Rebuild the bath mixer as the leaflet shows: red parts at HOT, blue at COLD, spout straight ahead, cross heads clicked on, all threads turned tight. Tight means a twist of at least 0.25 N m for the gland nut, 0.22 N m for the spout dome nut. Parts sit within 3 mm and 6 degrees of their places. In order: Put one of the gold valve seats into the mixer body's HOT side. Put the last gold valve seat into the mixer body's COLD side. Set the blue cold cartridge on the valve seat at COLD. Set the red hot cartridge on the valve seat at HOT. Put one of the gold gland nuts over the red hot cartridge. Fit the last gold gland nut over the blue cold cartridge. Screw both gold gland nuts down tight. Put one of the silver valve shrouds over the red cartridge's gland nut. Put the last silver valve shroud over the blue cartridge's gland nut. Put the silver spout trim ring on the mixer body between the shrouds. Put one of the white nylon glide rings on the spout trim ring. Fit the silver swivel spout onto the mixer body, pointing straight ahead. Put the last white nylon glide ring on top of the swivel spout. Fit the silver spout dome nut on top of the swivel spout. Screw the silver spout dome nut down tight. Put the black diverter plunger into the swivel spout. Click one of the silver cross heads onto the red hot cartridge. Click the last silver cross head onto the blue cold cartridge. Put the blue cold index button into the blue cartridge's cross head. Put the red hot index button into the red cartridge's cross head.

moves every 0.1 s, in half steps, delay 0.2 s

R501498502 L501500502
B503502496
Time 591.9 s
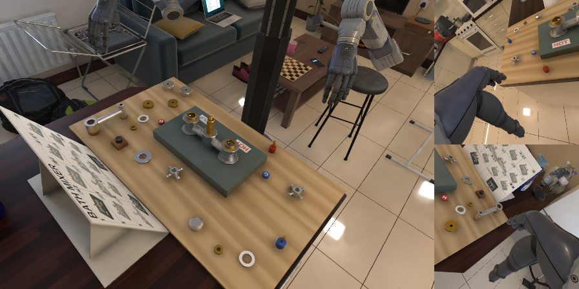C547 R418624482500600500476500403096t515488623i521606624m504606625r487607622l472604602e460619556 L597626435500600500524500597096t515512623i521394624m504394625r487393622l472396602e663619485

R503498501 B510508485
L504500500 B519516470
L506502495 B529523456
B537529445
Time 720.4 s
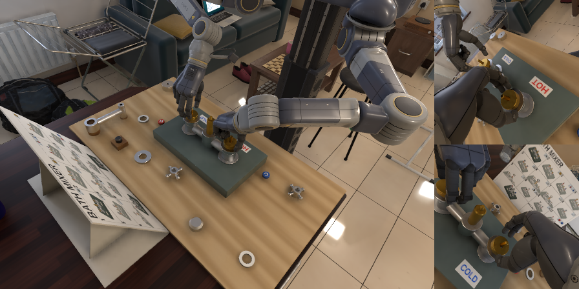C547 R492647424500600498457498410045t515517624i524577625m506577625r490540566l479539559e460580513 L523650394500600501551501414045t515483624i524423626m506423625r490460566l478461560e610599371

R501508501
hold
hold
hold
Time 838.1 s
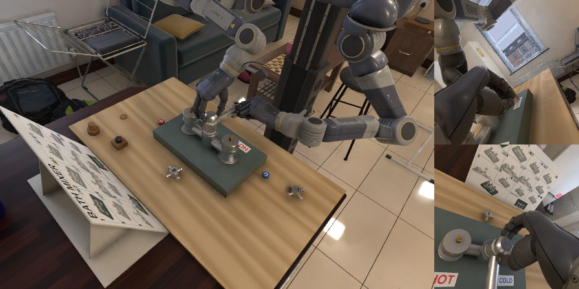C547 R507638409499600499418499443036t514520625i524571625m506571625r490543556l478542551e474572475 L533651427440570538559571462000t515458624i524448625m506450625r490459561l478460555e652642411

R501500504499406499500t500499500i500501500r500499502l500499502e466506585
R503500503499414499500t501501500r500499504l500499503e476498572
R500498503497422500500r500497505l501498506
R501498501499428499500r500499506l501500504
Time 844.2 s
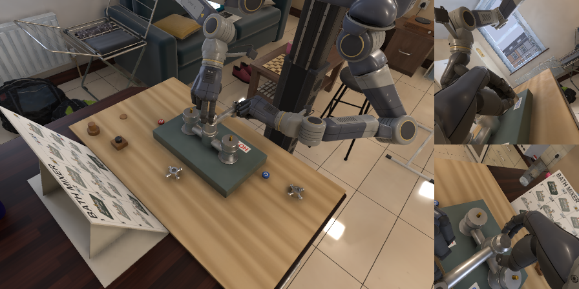C547 R507638410500600499487499401040t514519625i524575625m506575625r490541559l478541553e463573499 L533650427440571538559571461000t515458624i524448625m506450625r490459561l478460555e652642411

R500498500499430499500r500499503l500500502e491552508
R500498503499430501500l500500502e498548491
R501498501499424501500r500500502
R501500501500414500500r500500502e509554457
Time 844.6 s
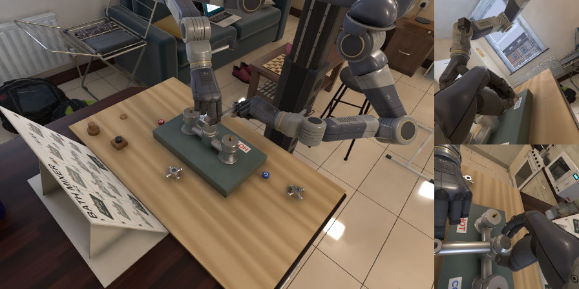C547 R507638410501600499539499408041t515519625i524575625m506575625r490539563l479539558e461582504 L533651427440571538559571461000t515458624i524448625m506450625r490459561l478460555e652642411

R503500500500404500500
R503500500500398500500r500501501e530520414
R503500500500400500500
R503498500499414501500r500501501
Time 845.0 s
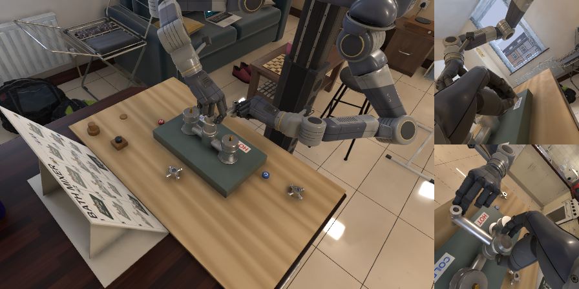C547 R506638410502600499586498449041t515519625i524575625m506575625r490539565l479539559e463593494 L533651427440571538559571461000t515458624i524448625m506450625r490459561l478460555e652642411

R503498503499438501500
R501498504500470503500
R500500503501492501500
R498500504
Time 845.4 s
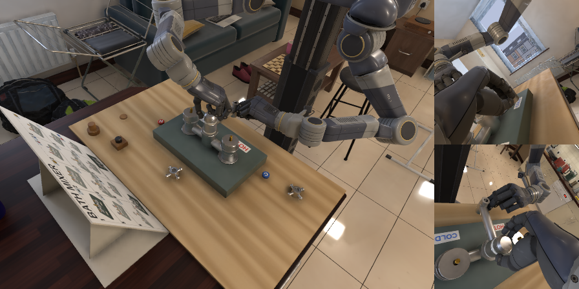C547 R507638409503600500599497510041t515519625i524575625m506575625r490540566l479539559e470594478 L533651427440571538559571462000t515458624i524448625m506450625r490459561l478460555e652642411

Re500494500
hold
hold
R501498501499502501500t500506500i499495500m500495500
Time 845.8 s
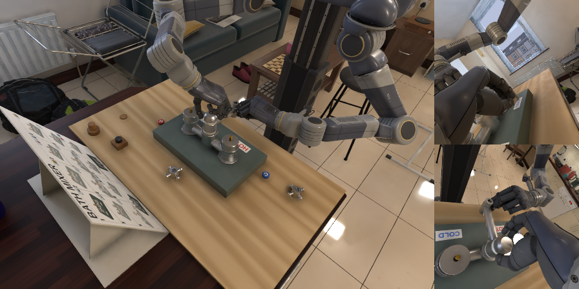C547 R507638410502600501599498513041t515519625i524575625m506575625r490540566l479539559e471593477 L533651427440571538559571461000t515458624i524448625m506450625r490459561l478460555e652642411

hold
R500500503500504500500i500495500m500495500
Rt500499500i500501500m500495500
R500500503500504500500t500503499i500499499m500499499
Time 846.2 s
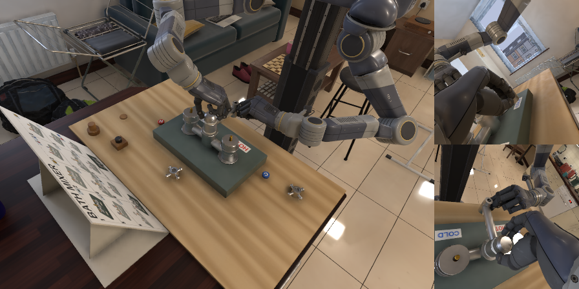C547 R507638409502600500599498513034t515522625i524571625m506571625r490540566l479539559e470593477 L533651427440571538559571461000t515458624i524448625m506450625r490459561l478460555e652642411

R500500503500508500500t501508498i499497499m500497498r500500498l500500499
R500498503500528500500t501512497i499495499m500496498r500500497l500500497
R501498504500554500500t502508499i500496500m500496499l501500497e473502548
R501498504500580500500t502508499r500500497
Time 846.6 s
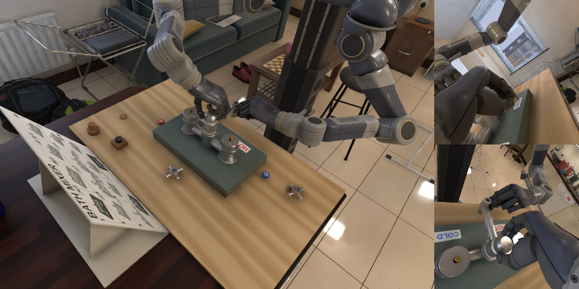C547 R507638409502600500600498508033t514523624i524571625m506571625r490540566l479539559e470593478 L533651427440571538559571461000t515458624i524448625m506450625r490459561l478460555e652642411

R501498504500598500500r500500497l501501498e464492586
R501500504499602499500t502509498i499496499m500495499l500500498e470474583
R501498501497596500500t502511498i499495499r500500497l500500498e481442566
R501498501499584499500l500500498e494424541
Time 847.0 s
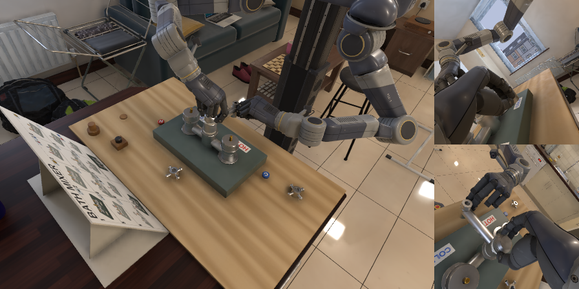C547 R507638409501600500589499454032t514524624i524571625m506570625r491540562l479540556e463593493 L533651427440571538559571461000t515458624i524448625m506450625r490459561l478460555e652642411

R501498501499572499500r499500497l500501498
R501500501500566500500l500501498
R501500501500564500500r500501498l500501498
R503500503500564500500e511466485
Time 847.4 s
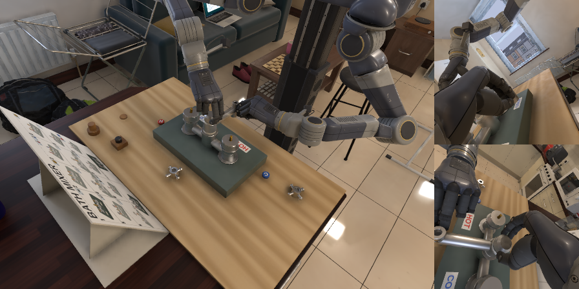C547 R507638409501600499544498410031t515524624i524571625m506570625r490540559l479540553e461578503 L533650427440571538559571461000t515458624i524448625m506450625r490459561l478460555e652642411

R501500501500566500500e503508476
R501500501499568499500t503511498m500495498r499501499l500501499
R500500500500578500500
R500500500500590500500e532484422
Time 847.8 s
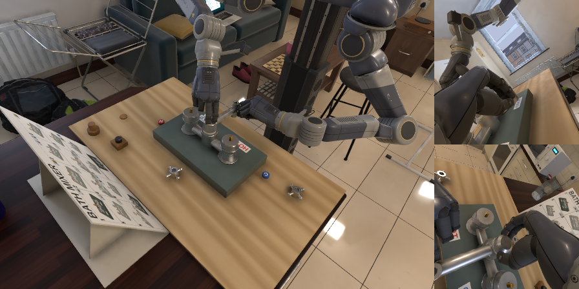C547 R507638410500600498497498400031t514524624i524570625m506570625r491541557l479541551e463570500 L533650427440571538559571461000t515458624i524448625m506450625r490459561l478460555e652642411

R501500499500598500500i499495499r500502499
R501498499500604500500e552500399
R500498500500596500500
R500500500501578501500e545510430
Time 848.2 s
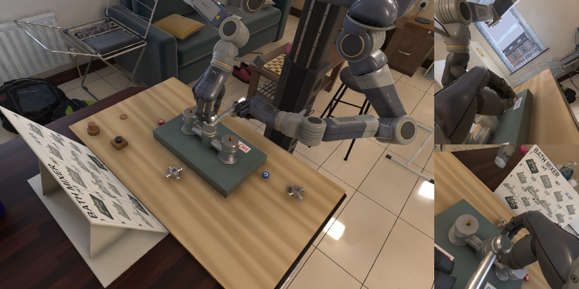C547 R507638409500600498438498422031t515524625i524570625m506570625r490542556l478542551e469568485 L533651427440571538559571461000t515458624i524448625m506450625r490459561l478460555e652642411

R499500501501550501500
R499498501
R499498501501506499500
hold
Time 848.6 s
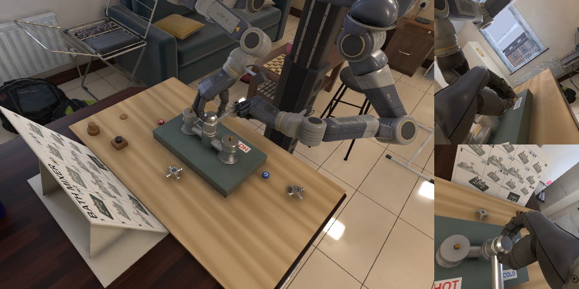C547 R507638409498600498405498468031t514523625i524570625m506570625r490543555l478542551e478570471 L533651427440571538559571461000t515458624i524448625m506450625r490459561l478460555e652642411

Rt504511498m500496499
Rt502505499i500498500m500498500
R499500501500498500500t500499500i500501500m500501500
R499500501500478500500t500498500i500502500m500502500
R500500503501452501500t500498500i500503500m500503500e475486538
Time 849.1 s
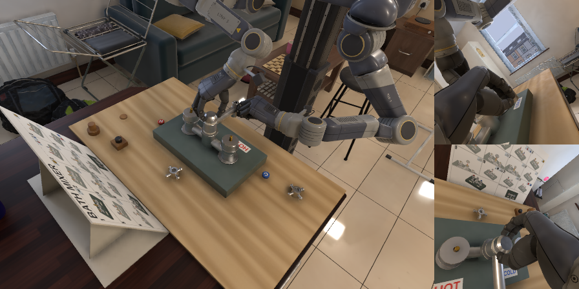C547 R507638409499600498405498470032t514523625i524570625m506570625r490543555l478542551e478570470 L533651427440571538559571461000t515458624i524448625m506450625r490459561l478460555e652642411

R498500504501426501500t500497500i500504500m500504500
R500500506500406500500i500502500m500502500e447496588
R500498506499398499500i500501500
R500498506500398500500t501499500r500499502l500499501e457508595
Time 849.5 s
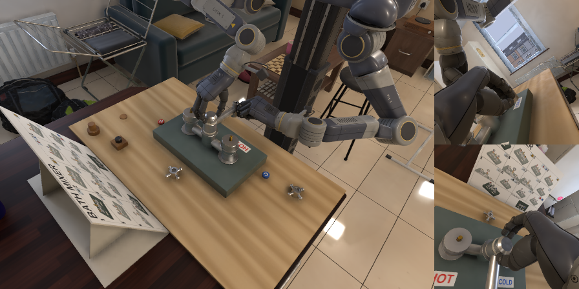C547 R507638409498600498420498440038t514520625i524573625m506573625r490543555l478542551e473568478 L533651427440570538559571462000t515458624i524448625m506450625r490459561l478460555e652642411

R501498504500406500500t501500500i500501500m500501500r500496504l501498505e473500578
R501498501499420499500r500499505l500498504
R500498500499430499500r500499503l501498506
R500498500499432499500r500501505
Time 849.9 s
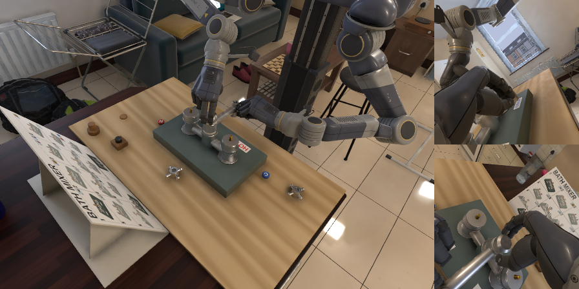C547 R507638410499600499482498402041t514518625i524574625m506574625r490542557l478541552e465569497 L533651427440571538559571461000t515458624i524448625m506450625r490459561l478460555e652642411

R500498500499432499500l501500504
R499498501500432500500l500500502e489588499
R500498503500430500500r500500502
R501500501500420500500
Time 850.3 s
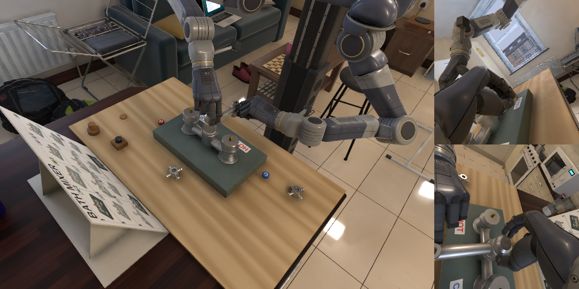C547 R507638409501600498534498406041t514518625i524575625m506575625r490541563l479539558e461578503 L533651427440571538559571462000t515458624i524448625m506450625r490459561l478460555e652642411

R501500501499410501500r500499501
R501500501499402501500r500499501e525530423
R501500501500396503500
R501498501500406503500e539494411
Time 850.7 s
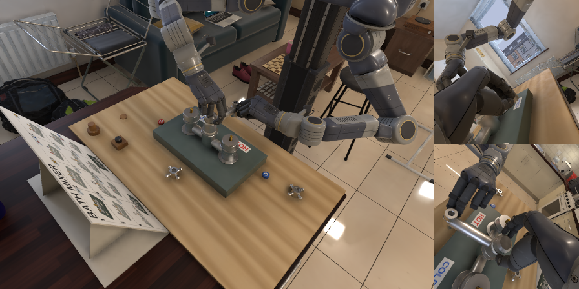C547 R507638409502600499581498441041t514518625i524575625m506575625r490541565l478539559e462594497 L533651427440571538559571461000t515458624i524448625m506450625r490459561l478460555e652642411

R501498501501424501500
R501498501501454501500
hold
hold
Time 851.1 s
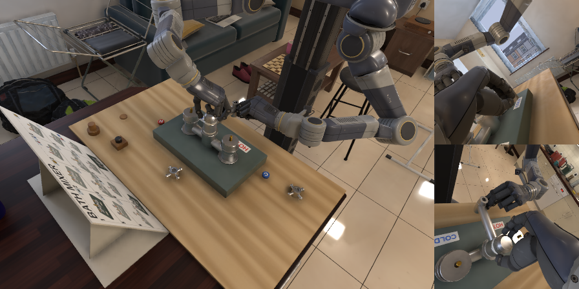C547 R507638409502600500600498506041t514518625i524575625m506575625r490540566l478539559e469595479 L533651427440571538559571462000t515458624i524448625m506450625r490459561l478460555e652642411

hold
hold
hold
hold
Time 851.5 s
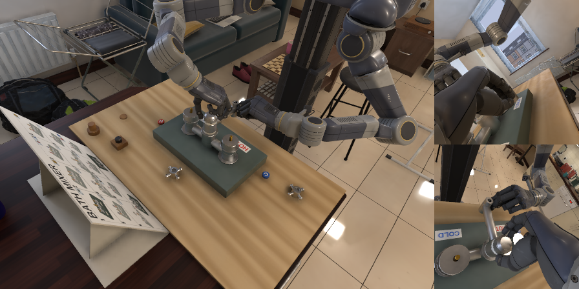C547 R507638409502600500599498513041t514518625i524575625m506575625r490540566l478539559e471594477 L533650427440571538559571461000t515458624i524448625m506450625r490459561l478460555e652642411

R501500501
hold
hold
Rt501504500i500498500m500498500
R500500503499502501500t501506500i500495500m500495500
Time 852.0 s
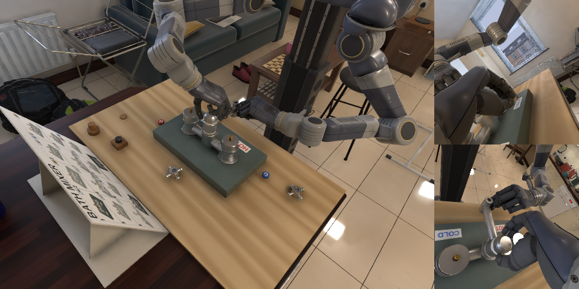C547 R507638409501600500599499513041t514518625i524575625m506575625r490540566l478539559e471594477 L533651427440571538559571461000t515458624i524448625m506450625r490459561l478460555e652642411

R500500503499504501500
R501498504500504500500t500505500i500495500m500495500
Rt500501500i500499500m500499500
R500500503500506500500t501509498i499497499m500497499r500500499
R500500503500530500500t502516496i499494499m500494498r500500497l501500497e484500527
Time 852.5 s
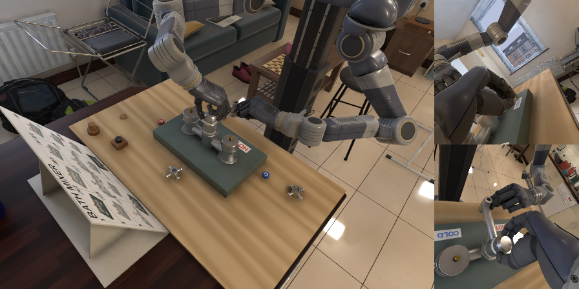C547 R507638409501600500599499510033t515523625i524571626m506571625r490540566l478539559e470594477 L533651427440571538559571462000t515458624i524448625m506450625r490459561l478460555e652642411

R500498503500556500500t502520495i499491498m500492497
R498498504499580499500t502518495r500500497e465502572
R500498503499598499500t503519495i498489498m500491497r500500497l501501497
R500498503500600500500e470476583
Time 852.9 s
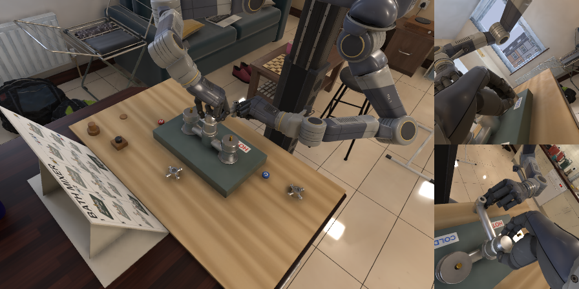C547 R507638409501600500599499488030t514525624i524571625m506570625r490540563l479539557e467595483 L533651427440571538559571461000t515458624i524448625m506450625r490459561l478460555e652642411

R500498503499596501500r500500497e479444567
R500498503497586500500r500500497l500500498e490424546
R500498503499574499500
R499498501500568500500
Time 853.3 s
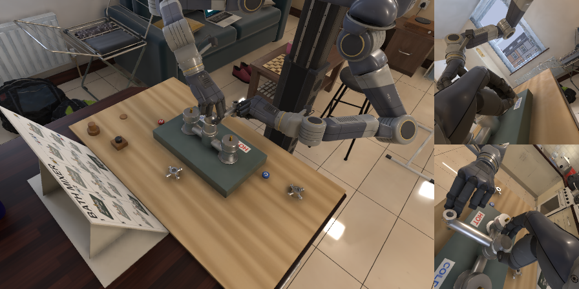C547 R507639409500600499566499425030t515525624i524570626m506570625r490540560l479540554e461589500 L533651427440571538559571461000t515458624i524448625m506450625r490459561l478460555e652642411

R499498501500568500500r500501498l500501499
R500500503500568500500e512460481
R500500503500568500500
R500498503501572499500r499501499l500501499
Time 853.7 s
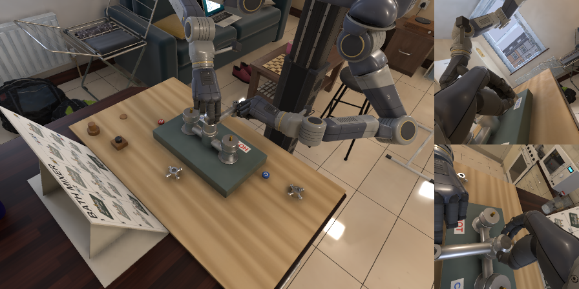C547 R507639410500600499519499402030t515525624i524570626m506569625r490540558l479540552e462572503 L533650427440571538559571462000t515458624i524448625m506450625r490459561l478460555e652642411

R499498501500584500500
R500500503500592500500e534486421
R500498503500600500500r500502499
R499498501500604500500e553496404
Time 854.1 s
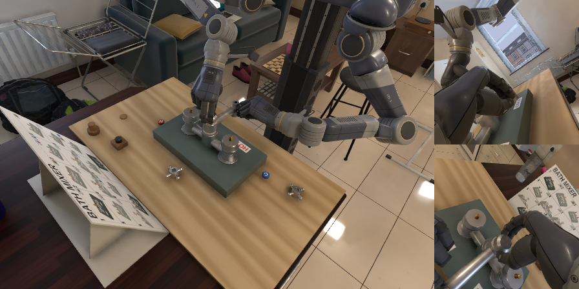C547 R507639410500600499464499407030t515525624i524570626m506569625r490541556l478541551e466569493 L533651427440571538559571461000t515458624i524448625m506450625r490459561l478460555e652642411

R497498503500590500500
R498498504501570501500
R497498505501540501500
R497498505
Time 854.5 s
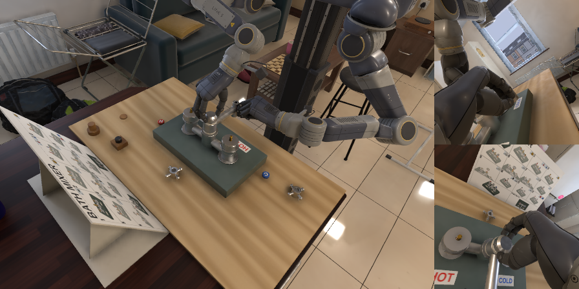C547 R507639409499600498411499453030t514524624i524569626m506569625r490543556l478542551e475568475 L533650427440570538559571462000t515458624i524448625m506450625r490459561l478460555e652642411

Rt506520495
hold
Rt505515496i499493498m500494498
Rt501505499i500498499m500498499
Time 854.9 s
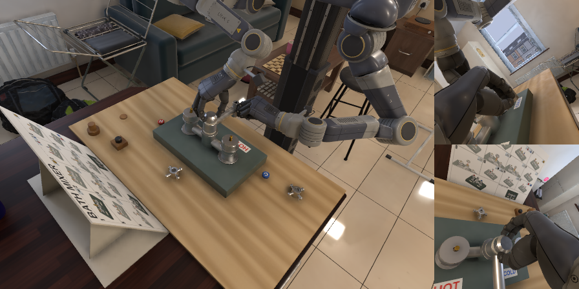C547 R507638409498600499405498469030t513524624i524569626m506569625r490543556l478542551e478569470 L533651427440570538559571462000t515458624i524448625m506450625r490459561l478460555e652642411

R497498505501496499500t499499500i500501500m500501500
R497498505501474499500t499498500i499502500m500503500e485492522
R498500504499448499500t499498500i499503500m500504500
R498500504499424499500t499497500i500504500m500505500e458492567
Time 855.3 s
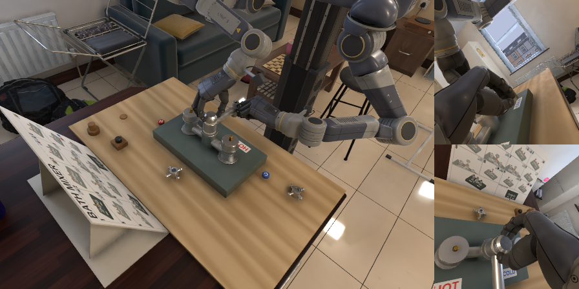C547 R507638410498600499405498468032t514522625i525570625m506569625r490543556l478542551e478569471 L533651427440570538559571462000t515458624i524448625m506450625r490459561l478460555e652642411

R500500503500408500500t500497500i500504500m500503500r500498504l500500503
R500498503500400500500t501498500r500499504l500499503e453504594
R503498503499400499500t502500500r500498507l501498506
R503498503499410499500r500499504l500499503e473504575
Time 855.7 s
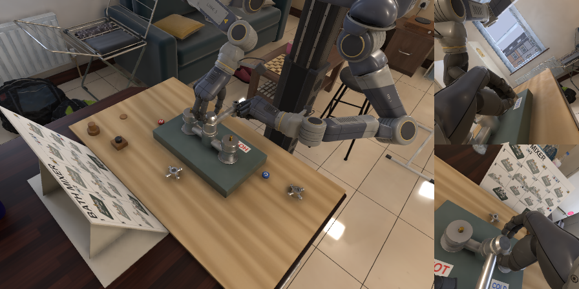C547 R506639410499600499433498425040t513519625i524574626m506574625r490543556l478542551e470568484 L533651427440571538559571462000t515458624i524448625m506450625r490459561l478460555e652642411

R503498503499422499500r500500503l500500503e484500554
R501496501499430499500r500500502l500500502
R501496499496432498500r500500502
R501498499496432498500r500500502
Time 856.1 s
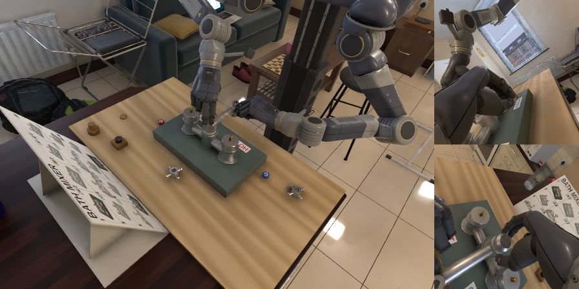C547 R506639410499600500494499400041t515519625i524575626m507574625r490541563l478540557e464568500 L533650427440571538559571462000t515458624i524448625m506450625r490459561l478460555e652642411

R501498501499432499500r500500502l500500501e486604502
R501498501500424500500i500499500e495630486
R501500501499416501500r500499501
R501500501499422501500l501499501
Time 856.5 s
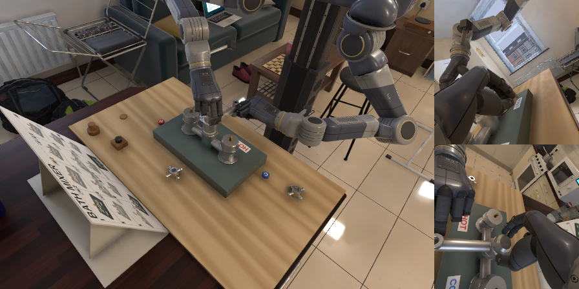C547 R507638410501600498544498410041t515519625i524575626m507574625r490541565l478540558e461583503 L533650427440571538559571461000t515458624i524448625m506450625r490459561l478460555e652642411

R503500503499434501500
R503500503499458501500
hold
hold
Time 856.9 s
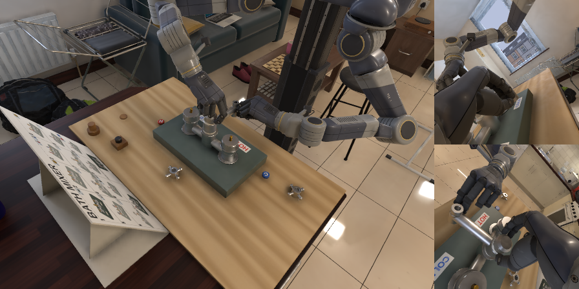C547 R507638410502600498585498448041t515519625i524574626m507574625r490540566l479539560e463598495 L533651427440571538559571462000t515458624i524448625m506450625r490459561l478460555e652642411

hold
hold
Rt500506500i500495500m500496500
R501498501500502500500
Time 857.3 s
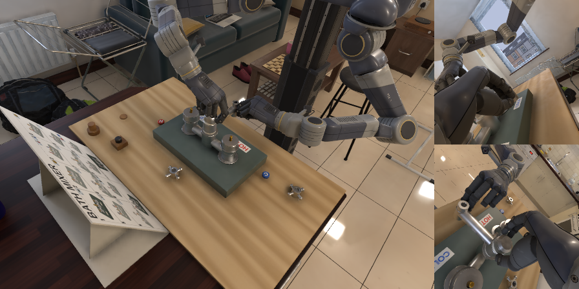C547 R507638410502600498589498454041t515519625i524574626m507574625r490540566l479539560e463598494 L533651427440571538559571461000t516458624i524448625m506450625r490459561l478460555e652642411

Rt500506500i500494500m500496501
R500498503500504500500t500501500i500499500m499500500
Rt501508498i499496499m500497499r500500499l500500499
R500500503500506500500t501515496i499493498m500494497r500500497l500500497
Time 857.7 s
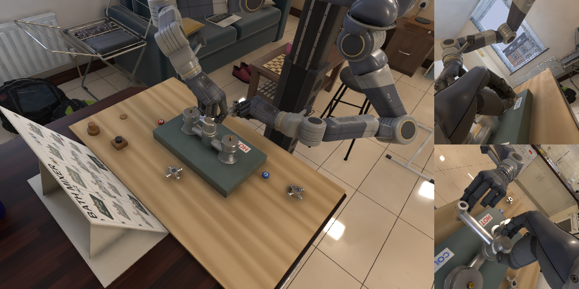C547 R507638410502600498588498453033t515523625i524570626m507572626r490540566l479539560e463598494 L533651427440571538559571462000t515458624i524448625m506450625r490459561l478460555e652642411

R501500501500526500500t502519495i499490498m500491497l501500497
R501498501500548500500r500500497e488486532
R501498501500566500500t503518495m499491497r500500497l501501497
R501498501500578500500t505518495i498491497r500500497
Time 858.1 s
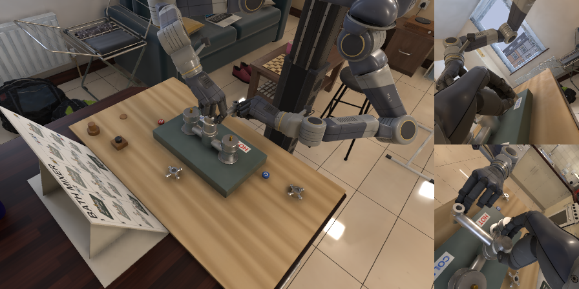C547 R507639410501600499580498440030t513525624i524569625m507571625r490540564l479539557e463598496 L533651427440571538559571462000t516458624i524448625m506450625r490459561l478460555e652642411

R501498501500580500500t506518495r500500497l500500498e492444526
R501498501500578500500t508518496r500500497l500500498
R501498501500578500500e500496492
R501498501500582500500e507554472
